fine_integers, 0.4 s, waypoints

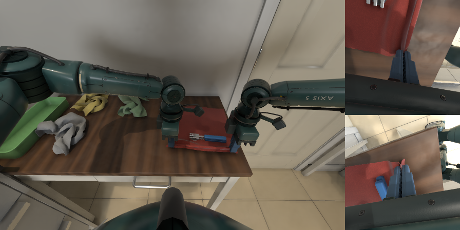R 387 -210 880, -9 0 -100, -99 9 9, 2. L 407 3 880, -7 1 -100, -99 9 7, 2. Base. Head 0 42. Camera 113 0 1277, 74 0 -67, 0 -100 0
38686,-20961,87970,20723,-22725,-1007,204,40714,348,87989,20879,-22828,-805,198,0,0,0,1,7318

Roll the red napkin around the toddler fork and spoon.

40170,-21111,89627,20102,-22046,-2351,296,42268,233,89604,20390,-22089,-2195,305,4,25,0,2,7322
